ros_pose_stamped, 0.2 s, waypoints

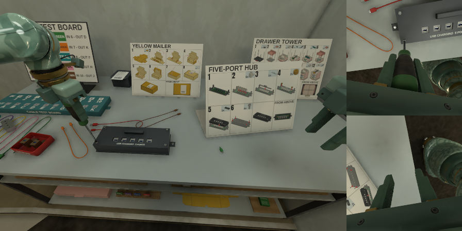R 377 -322 232, 0 0 -100, -100 0 0, 38. L 465 315 190, 0 0 -100, -38 -93 0, 29. Base. Camera 175 4 467, 74 4 -68, 5 -100 0
right_pose: {position: {x: 0.3771, y: -0.3221, z: 0.2323}, orientation: {x: 0.706, y: -0.708, z: 0.000, w: 0.002}}
right_gripper: {position: 0.0384}
left_pose: {position: {x: 0.4647, y: 0.3150, z: 0.1895}, orientation: {x: -0.981, y: 0.192, z: 0.001, w: 0.002}}
left_gripper: {position: 0.0287}
base: {forward: 0.0000, left: 0.0000, turn_left: 0.000}

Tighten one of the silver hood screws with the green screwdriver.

right_pose: {position: {x: 0.3770, y: -0.3221, z: 0.2323}, orientation: {x: 0.706, y: -0.708, z: 0.000, w: 0.002}}
left_pose: {position: {x: 0.4641, y: 0.3149, z: 0.1851}, orientation: {x: -0.960, y: 0.281, z: 0.001, w: 0.002}}
left_gripper: {position: 0.0190}
